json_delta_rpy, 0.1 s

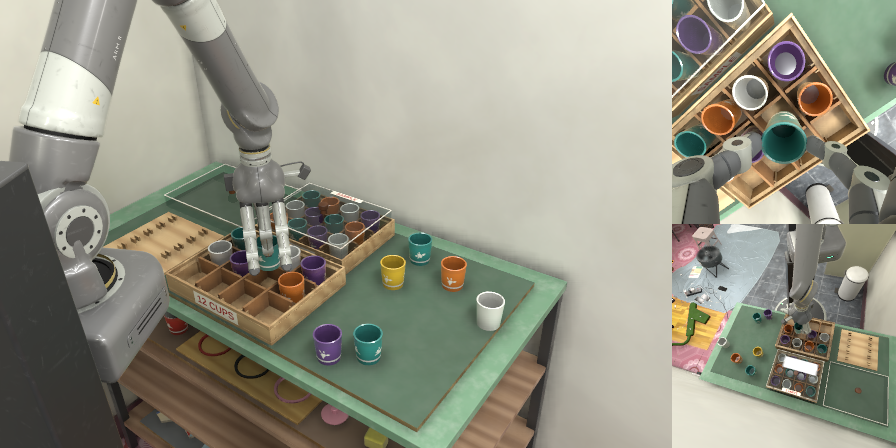R 470 -134 155, -1 -1 -100, -92 -38 1, 47, tips 0 -36 176, 30 126 156, 0 34 178, -30 126 155. Base. Camera -530 -535 835, 83 21 -52, 22 -98 -5

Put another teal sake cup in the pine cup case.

{"arm": {"position": {"x": 0.5, "y": 1.9, "z": -7.5}, "rotation": {"roll": -0.2, "pitch": 0.0, "yaw": -0.5}, "grip": 0.21}}
